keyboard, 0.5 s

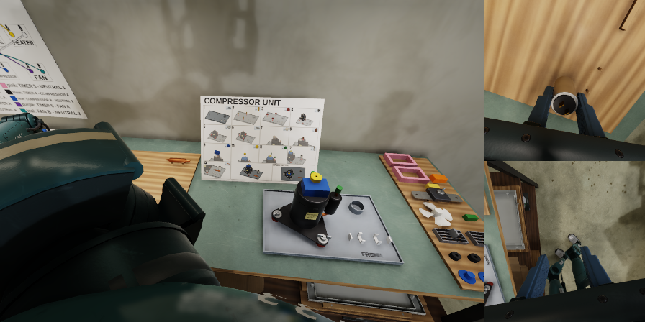R 470 275 -105, 0 100 -1, 12 -1 -99, 48. L -582 491 462, 0 100 0, 9 0 -100, 34. Base. Head 48 41. Camera 554, 0 66 75, 100 0 0

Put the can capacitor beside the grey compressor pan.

L> d58 r45 w10 q2 x34
